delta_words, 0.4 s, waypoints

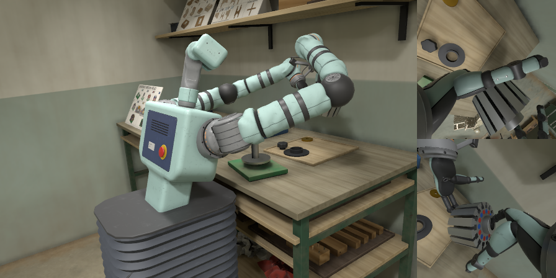R 419 191 1200, 0 100 0, 86 -1 50, 81, tips 10 -14 102, 14 70 107, 4 128 85. L 424 222 1275, 43 10 -90, 4 -99 -9, 61, tips 96 8 50, 17 -66 105, 4 -67 108. Base. Camera 1286, -2 27 96, 100 8 0

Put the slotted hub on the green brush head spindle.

R left 1 down 1 away 2 ccw 1t500500500i503501500m500500500 L right 2 up 5 near 4 tipnear 1 close 15t500500500i500511499m501512498 B480520485
